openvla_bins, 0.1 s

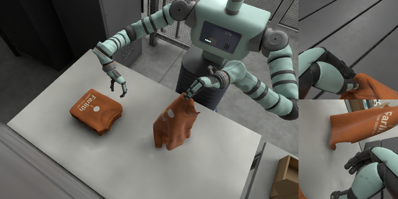R -154 -36 981, -20 79 57, 84 44 -31, 46, tips 13 10 104, 18 69 105, 3 69 105. L 136 -12 713, -72 66 24, 46 20 86, 0, tips 12 -30 105, 18 -42 106, 3 -44 107. Base. Camera 1028, 2 -53 -85

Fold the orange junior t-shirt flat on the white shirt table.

128 127 130 128 128 128 146 128 128 128 128 128 128 128 128 128 123 123 125 128 127 129 0 128 128 128 128 128 128 128 128 128 128 128 128
